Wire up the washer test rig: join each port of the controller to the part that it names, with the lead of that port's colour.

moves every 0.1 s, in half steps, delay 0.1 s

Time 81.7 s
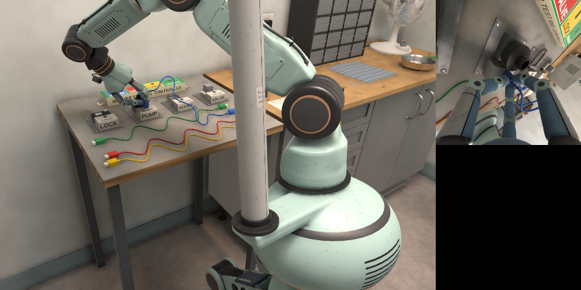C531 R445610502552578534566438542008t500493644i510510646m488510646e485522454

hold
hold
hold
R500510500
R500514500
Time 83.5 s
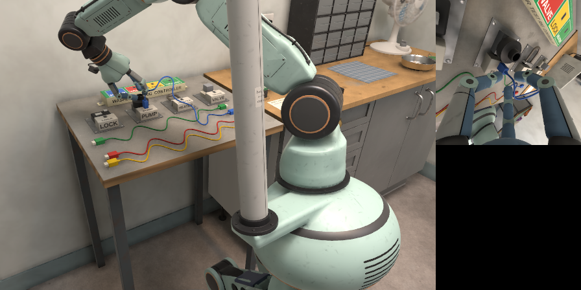C531 R444600502548580536567440545024t500480647i518510647m483510647e487518453

R535464499480446479500
R542480501474438468500
R544486500471436464500
R548490499471438462500
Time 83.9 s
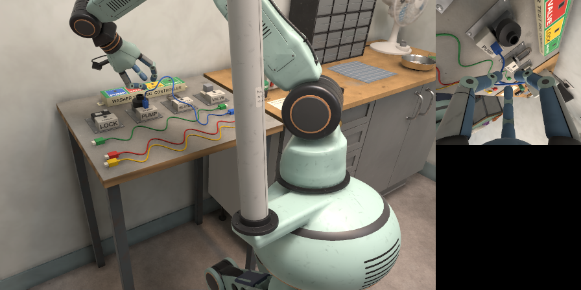C531 R451593501545579542533442575025t500480647i518510647m483510647e497507450

R549494499471438462500
R549496499470438461500
R551496498470438459500
R552498500469438457500
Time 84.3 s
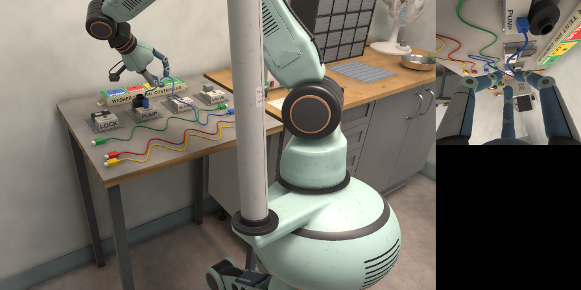C531 R462591501546576547478459588025t500480647i518510647m483510647e504501448

R552498500469440457500
R552500500469442457500
R552500500467444457500
R554500500467444455500
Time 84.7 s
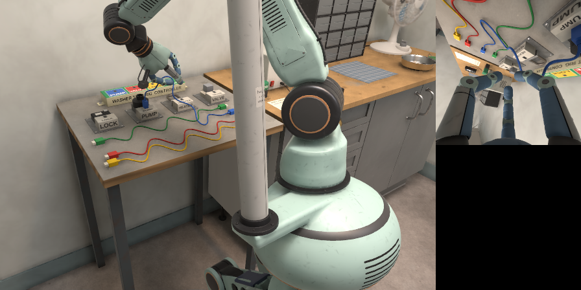C531 R473591501547572551432493573025t500480647i518510647m483510647e510496446

R553502498467444455500
R553504498467444455500
R554506500466444453500
R554512500464446452500
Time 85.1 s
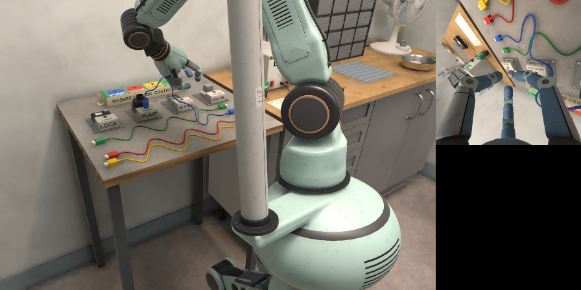C531 R485591501549569554413533536025t500480647i518510647m483510647e517493445

R556518501463448450500
R558530500461450449500
R558546500458452445500
R552562502461462449500
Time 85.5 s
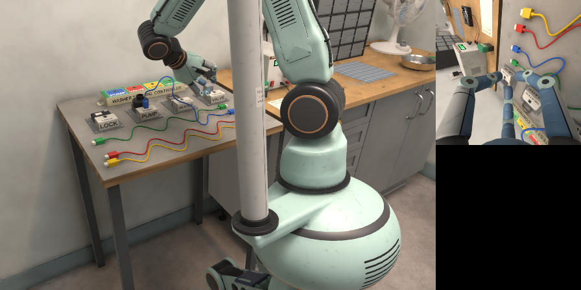C531 R498597501553565554428568488025t500480647i518510647m483510647e520491445

R541570507467478457500
R528560513479492470500
R515538517490502486500
R508522512496502495500
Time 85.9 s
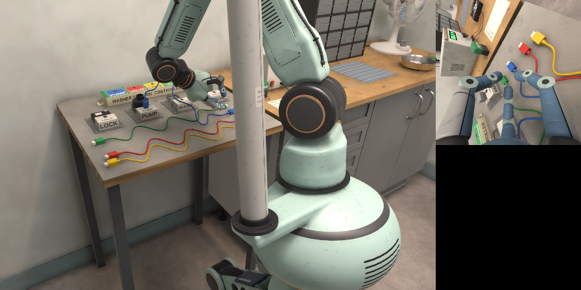C531 R506610503563560549452580464025t500480647i518510647m483510647e511498452

R505510509
R501504504
hold
hold
hold
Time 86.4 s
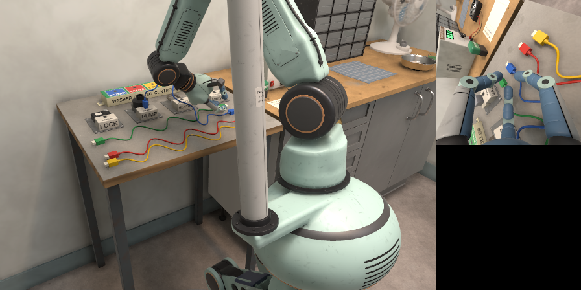C531 R507612505564560548452580464025t500480647i518510647m483510647e509500455

R510508507500502500500
R521516517
R532526524
R535530528501500502500
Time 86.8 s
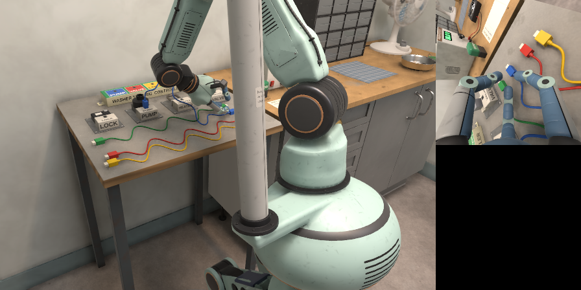C531 R510614507564560548452580464025t500480647i518510647m483510647e509501456

R531528522
R523522516
R510514507
R503510503
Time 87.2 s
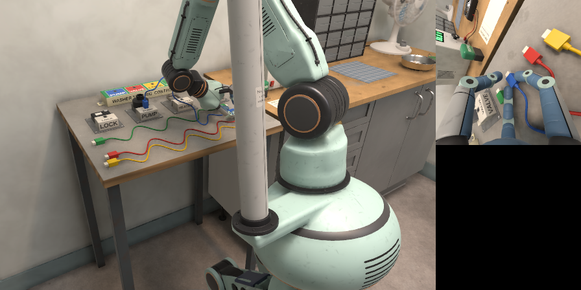C531 R516620512564560548451580464025t500480647i518510647m483510647e509504460

R500506500
hold
hold
Rt500505500i495499500m504499500
Ri491497500
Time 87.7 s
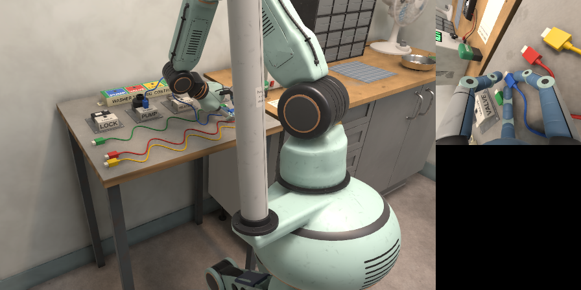C531 R516621512564560548451580464024t500480647i518509646m482509646e508504461

Rt500505500i496499500m505499500
Rt500505500i500501500m500501500
Rt500505500
Rt500503498i492497497m507498497
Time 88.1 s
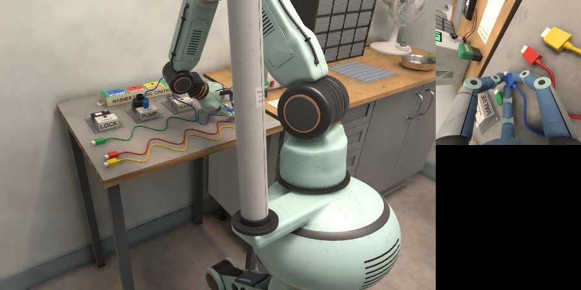C531 R516621512564560548451580464017t500485647i515507647m484508647e508505461

Rt500506496i485493494m513494494
Rt500510493i479489489m520490489
Rt500510494i479490488m520490488
hold
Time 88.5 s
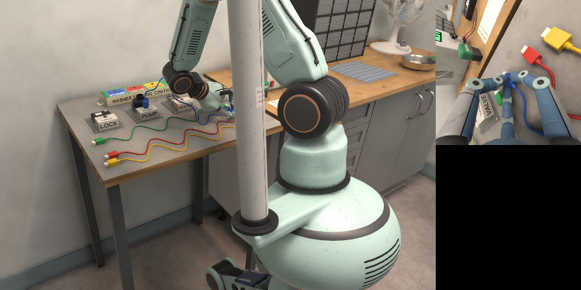C531 R516621512564560548451580464009t500492643i513503646m485505646e508505461

Rt500505497i480494489m520494489
R500502500
hold
R500502500
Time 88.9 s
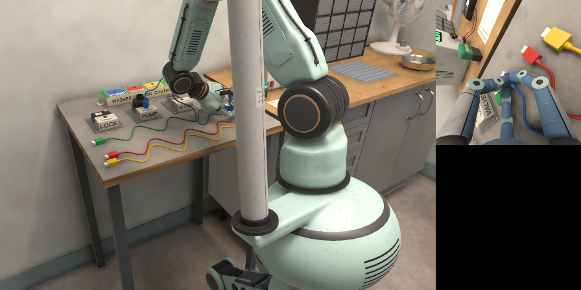C531 R516621512564560548451580464008t500494642i513503646m485504646e508505461

R500502500m521494489
R500502500
R500498500m521495489
R500486500t500505498i479495488
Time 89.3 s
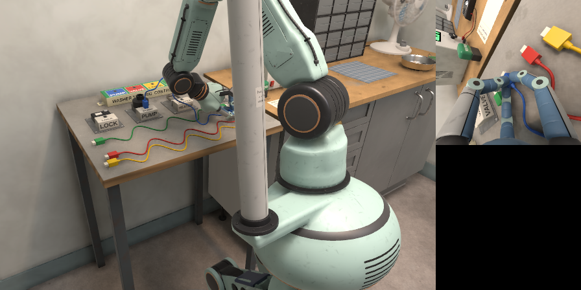C531 R516621512564560548451580464007t500494642i513503646m485504646e508505462

R498468501498500501500
R490448503494500508500
R481428505488502516500
R466412512480502526500
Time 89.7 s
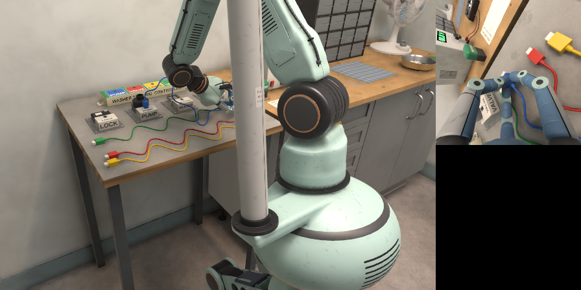C531 R515615512562563547450578463007t500494643i513503646m485504646e512500458

R450410516475502536500
R431422521472502541500
R414444526472502541500
R398460530471502543500
